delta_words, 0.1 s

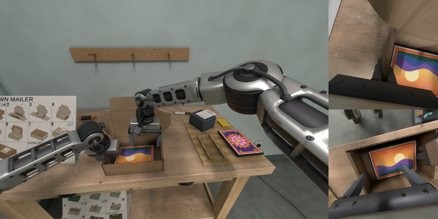R -83 359 366, -8 100 0, -99 -8 -9, 100. L -237 429 355, -3 93 36, 100 0 9, 9. Base. Camera 1330, 0 47 88, 100 0 0

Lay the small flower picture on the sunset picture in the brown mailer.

R right 55 away 9 tipaway 1 cw 5 tipleft 9 close 2 L up 1 tipaway 0 close 4 B500500500
